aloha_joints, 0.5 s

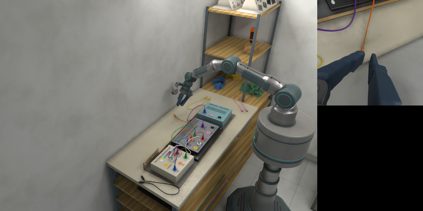R joints 24 71 57 31 46 7, 767 -228 129, 31 26 -91, 72 57 41, 16. Torso joints 338. Base. Camera 348 1556 1325, 26 -79 -55, -95 -30 -2
[0.419, 1.244, 0.986, 0.540, 0.794, 0.121, 0.18, 0.338, 0.000, 0.000, 0.000]

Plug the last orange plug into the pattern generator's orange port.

[0.439, 1.473, 0.703, 0.512, 0.795, 0.138, 0.18, 0.338, 0.000, 0.000, 0.000]
